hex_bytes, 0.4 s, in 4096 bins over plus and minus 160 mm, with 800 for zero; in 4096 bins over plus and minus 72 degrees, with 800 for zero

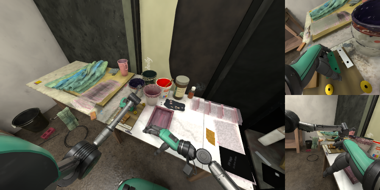R 21 502 191, -71 70 8, -41 -50 76, 96, tips 15 -12 123, 21 106 124, 4 106 125, -13 107 122, -28 104 102. L -125 576 489, 13 96 25, 90 -1 -43, 68, tips 15 10 124, 15 -103 125, 6 -43 74, -10 -40 66, -22 -39 60. Base. Camera 595, -3 69 73, 100 4 0

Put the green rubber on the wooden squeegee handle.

8008008008008008000008008008008008008008008008008008008008008008008098077E77FD82E8026138037DB7FE80481F809800800800800800800800800800800800800
